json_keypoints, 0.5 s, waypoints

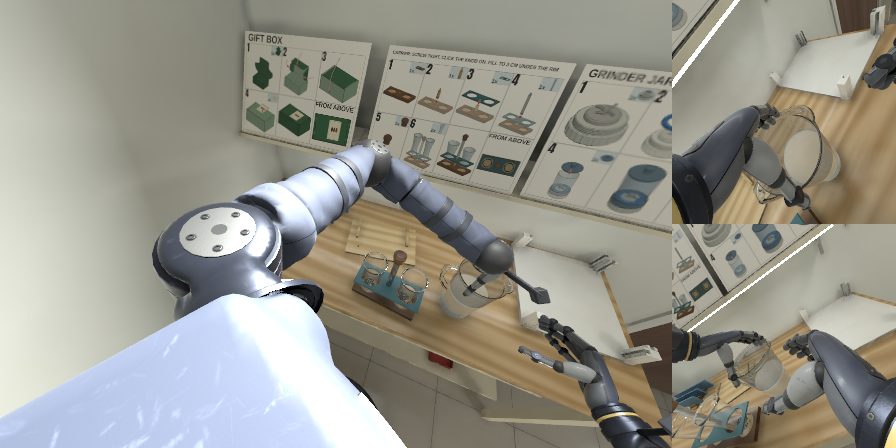R 544 -87 224, -4 93 -37, 100 4 0, 89, tips 15 -5 124, 21 99 125, 4 98 125, -12 99 122, -27 95 107. L 594 67 194, 1 -1 -100, -100 0 -1, 96, tips 17 25 117, 22 -118 117, 4 -114 123, -12 -110 120, -28 -105 101. Base. Head 55 50. Camera 94 64 775, 37 53 -76, 82 -57 0
{"right": {"points": [548.3, -198.8, 268.3, 489.2, -89.6, 224.2, 597.9, -84.9, 224.4], "thumb": [15.3, -5.3, 124.4], "index": [20.6, 98.6, 125.3], "middle": [4.3, 98.4, 125.5], "ring": [-12.3, 99.0, 121.8], "little": [-27.4, 95.4, 106.7]}, "left": {"points": [593.2, 67.6, 314.2, 535.9, 66.6, 193.8, 651.9, 66.9, 194.5], "thumb": [16.8, 24.9, 117.2], "index": [21.8, -118.3, 116.6], "middle": [3.7, -114.3, 122.9], "ring": [-12.4, -110.5, 120.0], "little": [-28.4, -105.1, 101.5]}, "base": [0.0, 0.0, 0.000], "head": [0.963, 0.871]}

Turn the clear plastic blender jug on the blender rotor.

{"right": {"points": [548.3, -198.9, 268.2, 489.3, -89.7, 224.2, 597.8, -85.0, 224.4], "thumb": [15.3, -5.4, 124.4], "index": [20.5, 98.0, 125.2], "middle": [4.4, 98.6, 125.5], "ring": [-12.3, 98.4, 121.7], "little": [-28.1, 98.8, 104.9]}, "left": {"points": [593.9, 67.1, 312.3, 536.1, 66.6, 192.3, 652.1, 66.9, 192.4], "thumb": [12.6, 37.9, 101.0], "index": [20.7, -131.5, 105.6], "middle": [3.7, -128.8, 109.8], "ring": [-12.4, -126.7, 107.4], "little": [-30.6, -123.5, 85.2]}, "head": [0.960, 0.870]}
